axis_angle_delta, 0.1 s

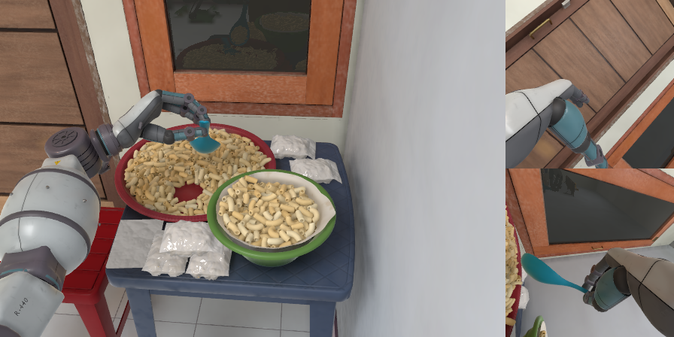R 610 -613 868, 8 -97 -25, 78 -10 62, 0, tips 21 45 153, 33 66 154, 8 66 155. L 638 102 896, 51 -86 -2, -83 -48 -28, 119, tips 21 13 152, 30 -130 154, 6 -130 154. Camera -153 -801 1351, 79 8 -61, 9 -100 -2

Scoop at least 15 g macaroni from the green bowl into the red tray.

right position: 2.0 -0.7 1.0; rotation: -0.26 0.46 0.85 10.5; thumb: 0.1 2.4 -0.9; index: -0.2 -1.0 -0.4; middle: -0.1 -1.3 -0.7
left position: 0.0 0.0 0.0
